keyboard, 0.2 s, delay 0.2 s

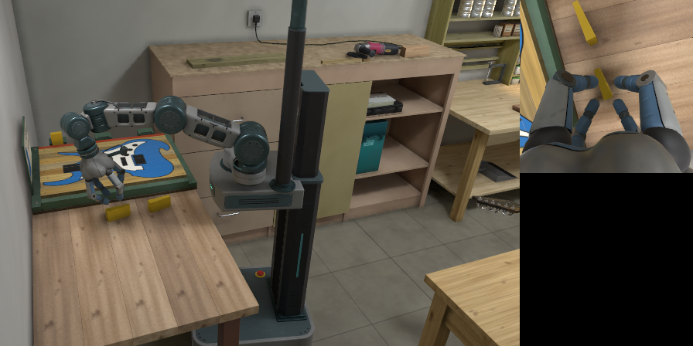R -428 847 1320, 31 95 10, -52 25 -82, 44, tips 0 -32 157, 31 0 157, 0 31 157, -32 0 157. Base. Camera 1770, 3 49 87, 100 -6 0

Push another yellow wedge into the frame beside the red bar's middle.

> a3 f2 w1 i1 q6 l5
